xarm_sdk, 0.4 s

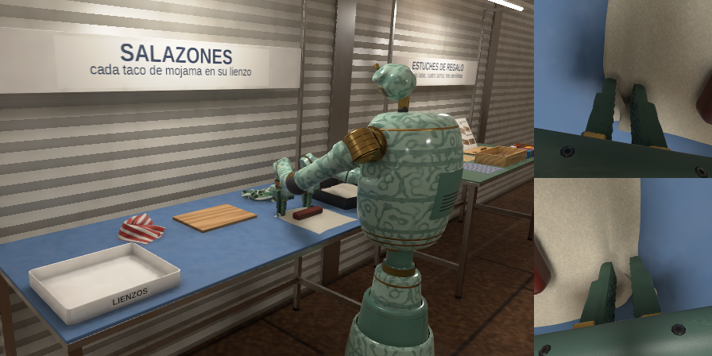R 545 -73 13, 1 0 -100, 100 1 1, 15. L 546 99 13, 1 0 -100, -100 -2 -1, 15. Base. Camera -795 1474 643, 70 -67 -24, -69 -73 2
right.set_servo_cartesian([545.2, -73.1, 13.2, 179.5, -0.1, 90.8])
right.set_gripper_position(119)
left.set_servo_cartesian([546.3, 99.5, 13.2, -179.3, 0.1, -88.6])
left.set_gripper_position(119)
base.move(0.0, 0.0, 0.0)

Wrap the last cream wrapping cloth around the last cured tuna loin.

right.set_servo_cartesian([538.9, -74.8, 8.7, 180.0, -0.1, 90.8])
right.set_gripper_position(59)
left.set_servo_cartesian([540.1, 100.6, 8.7, -179.3, -0.1, -88.7])
left.set_gripper_position(61)
base.move(0.0, 0.2, 0.0)
